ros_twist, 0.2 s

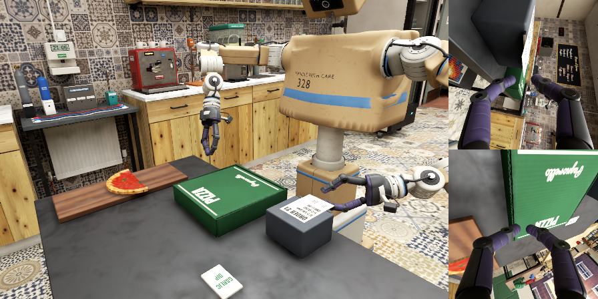R 483 -127 131, 36 38 -85, -1 91 41, 8, tips 0 -12 146, 0 12 147. L 364 249 79, 74 -65 -17, 21 -1 98, 24, tips 0 20 146, 0 -20 146. Base. Camera 953 637 465, -53 -77 -35, -81 58 -4

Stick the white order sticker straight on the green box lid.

right_twist: {linear: {x: 0.000, y: 0.000, z: 0.000}, angular: {x: 0.00, y: 0.00, z: 0.00}}
right_gripper: {position: 0.007}
right_thumb: {thumb_x: 0.000, thumb_y: 0.000, thumb_z: 0.000}
right_index: {index_x: 0.000, index_y: 0.000, index_z: 0.000}
left_twist: {linear: {x: 0.073, y: -0.001, z: -0.011}, angular: {x: 0.00, y: 0.00, z: 0.00}}
left_gripper: {position: 0.024}
left_thumb: {thumb_x: 0.000, thumb_y: 0.000, thumb_z: 0.000}
left_index: {index_x: 0.000, index_y: 0.000, index_z: 0.000}
cmd_vel: {linear: {x: 0.000, y: 0.000}, angular: {z: 0.00}}
